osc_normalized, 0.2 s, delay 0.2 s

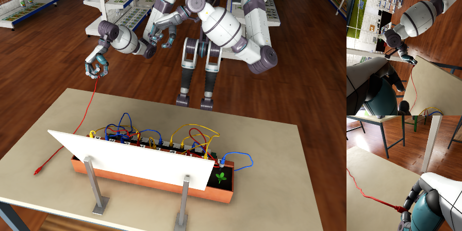R 571 -487 124, 36 37 -86, 32 -91 -25, 0, tips 24 45 132, 27 70 134, 9 56 79. L 559 -169 340, 62 -15 -77, 24 97 0, 13, tips 24 -35 133, 26 -81 136, 9 -54 92. Base. Camera 1589 101 861, -74 -13 -66, -21 98 4

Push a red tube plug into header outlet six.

[-0.012, 0.083, 0.123, 0.114, -0.146, 0.118, 1.00, 0.000, 0.000, 0.000, 0.000, 0.000, 0.000, 0.000, 0.000, 0.000, -0.035, -0.117, 0.068, 0.000, 0.000, 0.000, 0.79, 0.000, 0.000, 0.000, 0.000, 0.000, 0.000, 0.000, 0.000, 0.000, 0.000, 0.000, 0.000]
